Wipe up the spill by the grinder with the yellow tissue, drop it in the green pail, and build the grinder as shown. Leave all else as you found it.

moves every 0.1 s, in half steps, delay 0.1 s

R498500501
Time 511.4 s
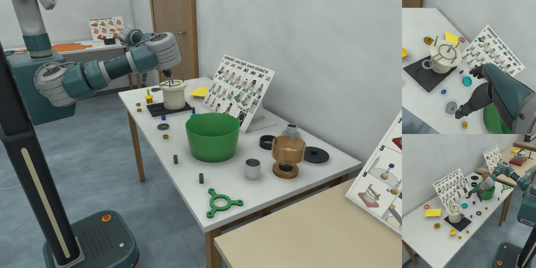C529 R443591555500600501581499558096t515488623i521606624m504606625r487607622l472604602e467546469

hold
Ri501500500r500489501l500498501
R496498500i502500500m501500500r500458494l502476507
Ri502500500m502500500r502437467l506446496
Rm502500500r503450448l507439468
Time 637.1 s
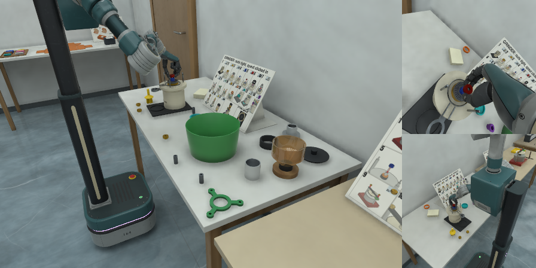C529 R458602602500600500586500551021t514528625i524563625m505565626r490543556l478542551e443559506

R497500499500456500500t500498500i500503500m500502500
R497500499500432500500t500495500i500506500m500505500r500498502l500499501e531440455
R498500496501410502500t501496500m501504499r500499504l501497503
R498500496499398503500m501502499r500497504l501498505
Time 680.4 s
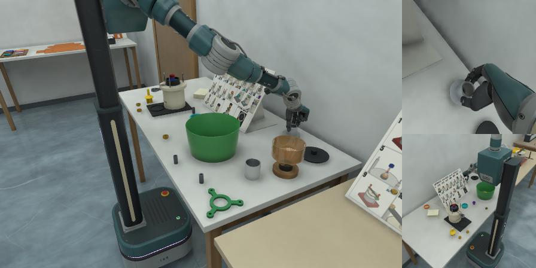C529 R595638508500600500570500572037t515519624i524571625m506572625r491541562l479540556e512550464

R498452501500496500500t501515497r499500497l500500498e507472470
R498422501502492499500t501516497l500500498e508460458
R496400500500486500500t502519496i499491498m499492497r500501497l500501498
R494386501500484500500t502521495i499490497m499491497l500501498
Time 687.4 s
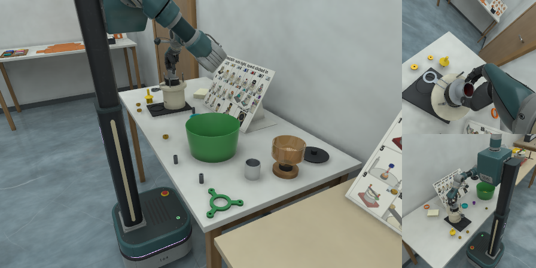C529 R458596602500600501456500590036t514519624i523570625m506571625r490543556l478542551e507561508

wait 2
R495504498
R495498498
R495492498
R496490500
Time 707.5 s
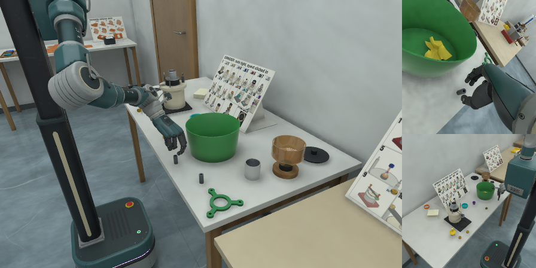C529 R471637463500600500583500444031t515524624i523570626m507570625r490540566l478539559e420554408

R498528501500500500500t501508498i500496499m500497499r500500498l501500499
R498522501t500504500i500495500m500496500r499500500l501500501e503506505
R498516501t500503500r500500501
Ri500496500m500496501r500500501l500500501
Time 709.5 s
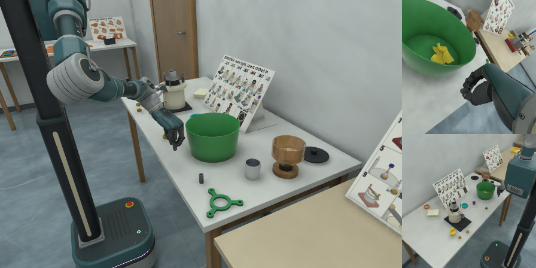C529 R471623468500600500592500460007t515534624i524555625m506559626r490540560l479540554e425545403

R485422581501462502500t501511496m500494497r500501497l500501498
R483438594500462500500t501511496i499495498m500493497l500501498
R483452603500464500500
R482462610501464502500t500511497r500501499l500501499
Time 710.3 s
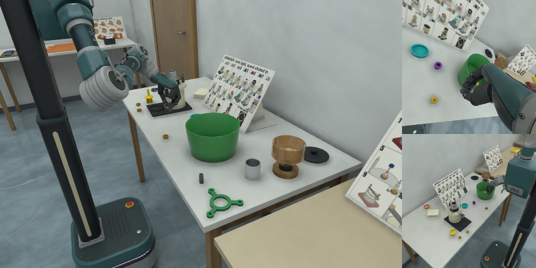C529 R464603507500600500599500510007t515534624i524555625m506558626r490542556l478542551e432560419

R478476612500464500500r500501500e531538583
R478474612503462501500e532530585
R480474611503462501500e533522587
R480474611502464499500t500510497e532518589
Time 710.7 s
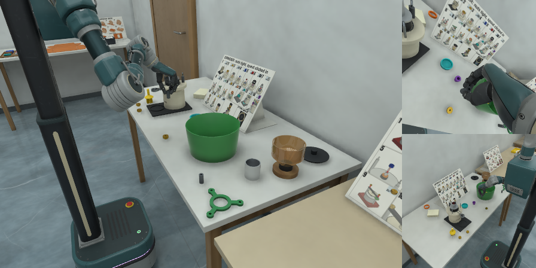C529 R460598530500600500593500537007t515534624i524555625m506558626r490543556l478542551e439568438

R480474611500464500500t500511497i499496499m500494498e532510594
R478474612501464502500m500494497e529504593
R480474611501462502500t500511497i499495499m499493497e528498591
R480476611502462499500i499495498r500501499e526492592
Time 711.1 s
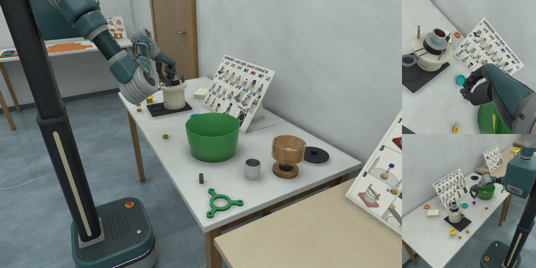C529 R456592557500600499578501563007t515535624i524555626m506559626r490543556l478542551e447571463

R480474611502464499500e525486593
R478474612503464501500m500493497e522480592
R480474611501464502500
R480474611500464500500
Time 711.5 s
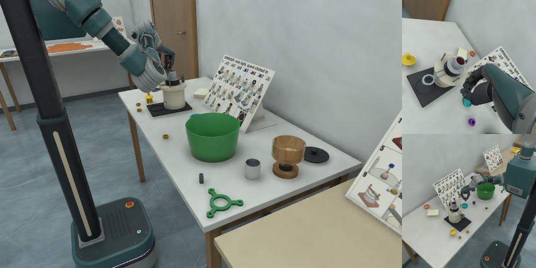C529 R452587581500600499558501581007t515535624i524555625m506558626r490543556l478542551e452567483

R480474611503464501500
R479478609503464501500
R481492604503464501500e513450579
R484510593502468499500e527438567
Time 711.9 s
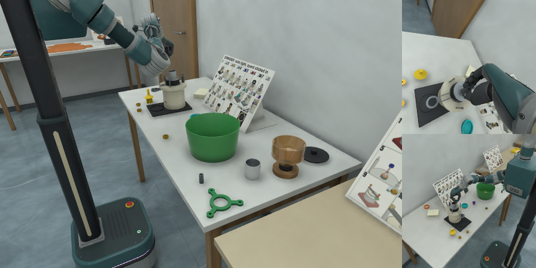C529 R448583604500600499534501594007t515535624i524555625m506558626r490543556l478542551e454558502

R493528557502480499500e530450536
R497538521503490501500e520474508
R500528500e511490495
Re504498496
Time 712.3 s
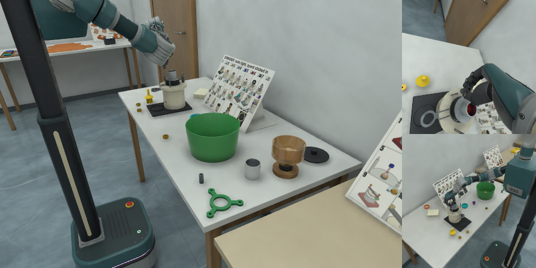C529 R447589612500600500524500597007t515535624i524555625m506558626r490543556l478542551e458552507

R499500498500500500500
R497500499
R496500500
R489506496501500493500
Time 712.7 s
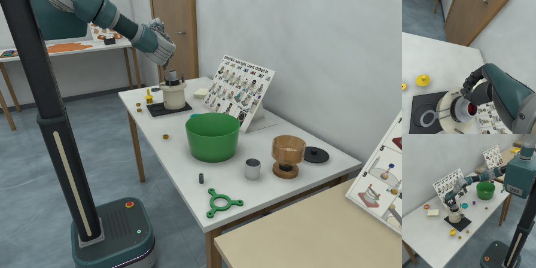C529 R447589611500600500524500597007t515535624i524555625m506558626r490543556l478542551e458551507

R481508494503500487500e504496498
R484510495502500490500e509490500
R495510498e510488502
R499510498
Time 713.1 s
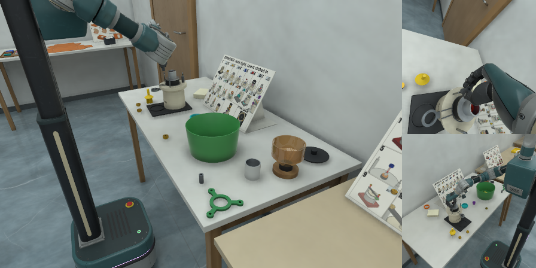C529 R445591611506600501524498597007t515535624i524555625m506558626r490543556l478542551e459550506

R499504498
R497506499
R497508499
R497510499
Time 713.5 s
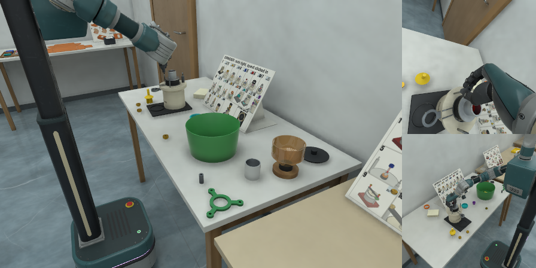C529 R445593611506600501524498597007t515535624i524555625m506558626r490543556l478542551e459550506

R499510498
hold
R498502501
hold
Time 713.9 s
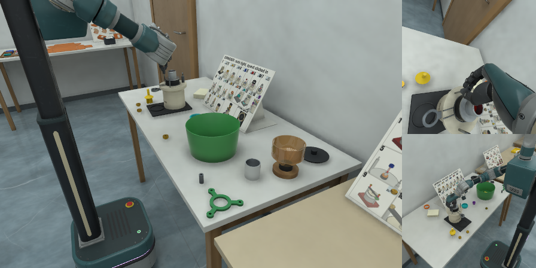C529 R445594611506600501524498597007t515535624i524555625m506558626r490543556l478542551e459551506

hold
R497500499
hold
R496500497
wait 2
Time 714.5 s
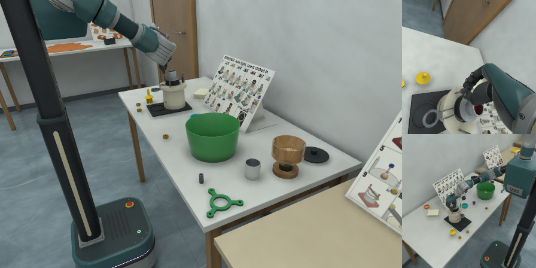C529 R445594610506600501524498597007t515535624i524555625m506558626r490543556l478542551e459551506

hold
R499512498
R499522498
R497526499
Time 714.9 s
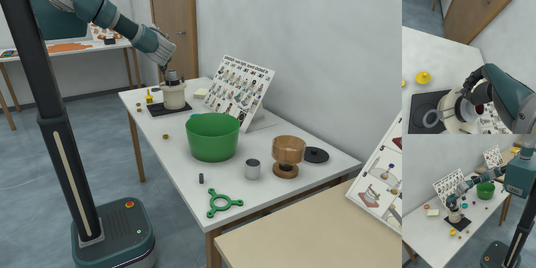C529 R445597610506600501524498597007t515535624i524555625m506558626r490543556l478542551e458552506

R497524499
R497526499
R497526499
R497526499
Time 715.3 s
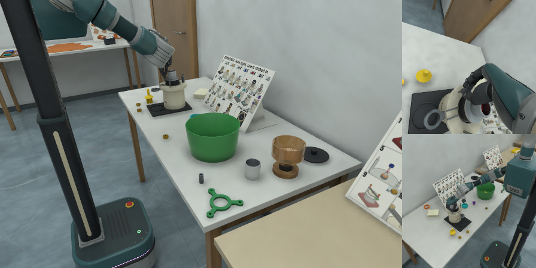C529 R445602610506600501524498597007t515535624i524555625m506558626r490543556l478542551e457553505

R497524499
R497520499e502496504
R497514499e507490505
R497508499e506492504
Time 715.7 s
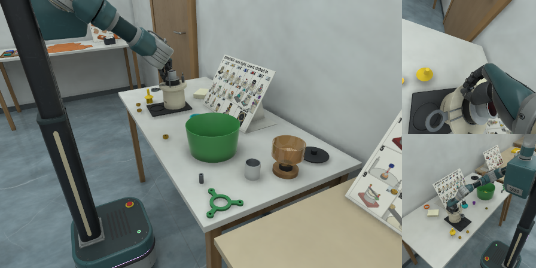C529 R445607611506600501524498597007t515535624i524555625m506558626r490543556l478542551e457554505

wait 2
Rt500509497i499497499m500494497
Rt500503499i500499500m500498499
Rt500499500i500501500m500501500
Rt500499500i500501500m500501500
Rt500498500i500502500m500502500
Rt500498500i500503500m500502500
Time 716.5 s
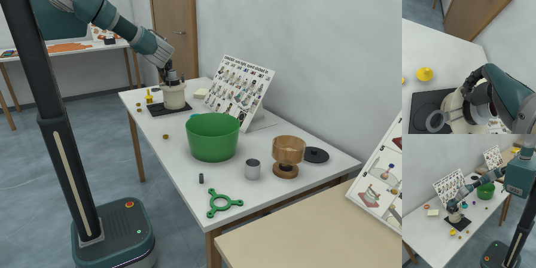C529 R445607610506600501524498597010t515533624i524556625m506561626r490543556l478542551e457554505

Rt500495500i500508500m500505500r500499501l500499501
Rt500494500i500509500m500508500r500499502
R500498500m500505500r500498506l500498505
Rm500502500r500499504l500499504
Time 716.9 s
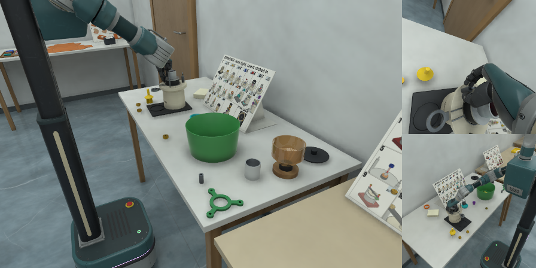C529 R445607610506600501524498597024t515527624i524565625m506568626r490542558l478540553e457554505

Rr500499507l501498504
Rm500499500r500499505l501499503
Rr500499503
R497498499r500500502l500500502
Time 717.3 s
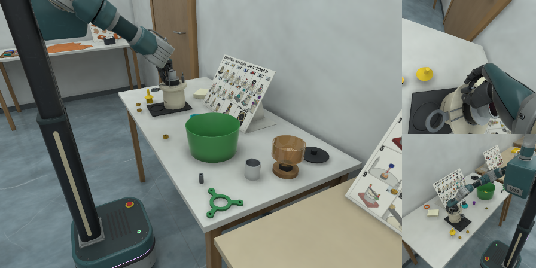C529 R445607610506600501524498597025t515526624i524566625m506567626r490540565l479539558e457554505

R497494499r500500501
R497476499l500500501
R499454498t500498500i500503500m500503500
R503430485t500497500i500504500
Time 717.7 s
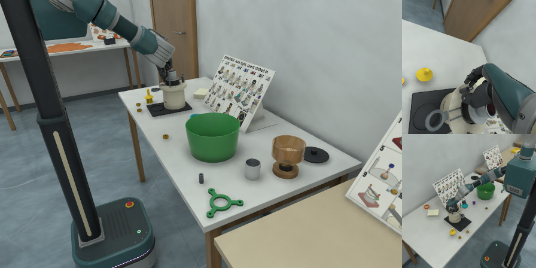C529 R445602610506600501524498597026t514526624i524567625m506567626r490540566l478538559e458552505

R508418467499502498500m500503500
R515428436500516500500
R522450410501530502500e531500433
R526474393501540502500e522510419
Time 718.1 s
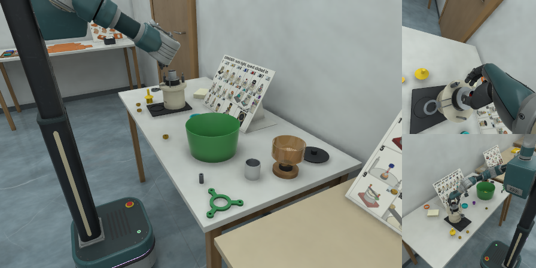C529 R448589601506600501531497595031t514524624i524570625m506570626r490540566l478539559e463550500

R529486389501544502500e511516416
R529498389501546502500e504520415
R526504388500546500500
R526506388500548500500
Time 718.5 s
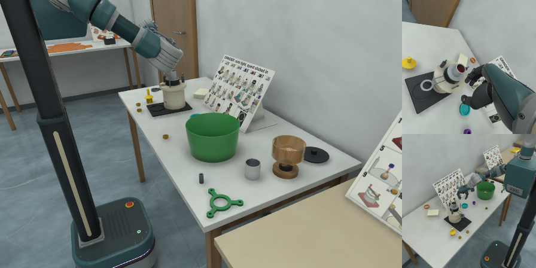C529 R455586575505600501563496578032t514523624i524570625m506570626r490540566l478539559e466554478

R527506390500548500500
R527508390500546500500e489508416
R527508390500546500500e488502414
R529508389500548500500e483498414
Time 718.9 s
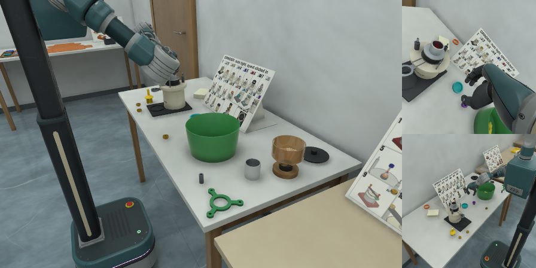C529 R460587554505600501583495556032t514523624i524570625m506570626r490540566l478539559e464556464

R529508389499548503500e481496413
R527506390501548502500e479490414
R526506388500546500500
R526506388498546501500
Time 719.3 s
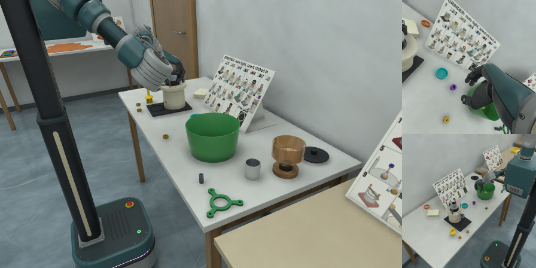C529 R468589528503600501598496521032t514523624i524570625m506570626r490540566l478539559e459554441

R529506389498546501500
R528506392500548500500e477464420
R527504390500548500500
R527504390498546501500
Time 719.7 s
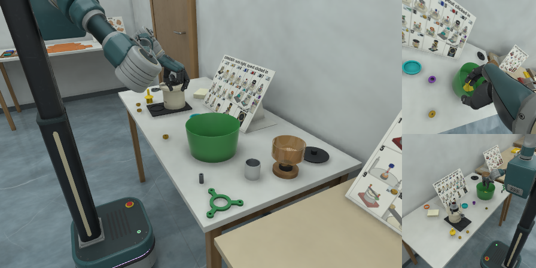C529 R474590504502600501599498487032t514523624i524570625m506570626r490540566l478539559e453547424

R528504392498546501500
R528504392500546500500
R528504392500546500500
R527504390498546501500
